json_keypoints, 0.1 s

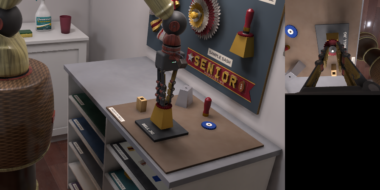R 617 -90 138, 0 0 -100, -91 -42 0, 22. Base. Camera 401 -1279 714, 10 90 -43, 99 -7 9
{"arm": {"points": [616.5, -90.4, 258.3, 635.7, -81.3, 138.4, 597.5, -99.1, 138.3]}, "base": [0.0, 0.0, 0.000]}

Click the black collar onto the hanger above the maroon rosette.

{"arm": {"points": [615.6, -90.0, 258.6, 644.3, -76.4, 138.6, 587.0, -103.1, 138.6]}, "base": [0.0, 0.1, 0.000]}
